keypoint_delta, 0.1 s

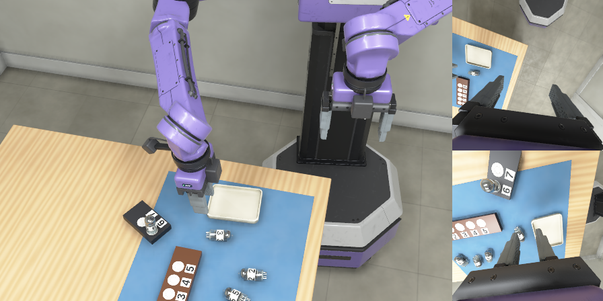R -72 931 680, 10 100 0, 23 -2 97, 34. L 209 786 722, 0 100 0, 100 0 -8, 94. Camera 1019, -2 76 65, 100 3 0

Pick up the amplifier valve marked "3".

R507528468511500499491502502 L500500500501500500501500500
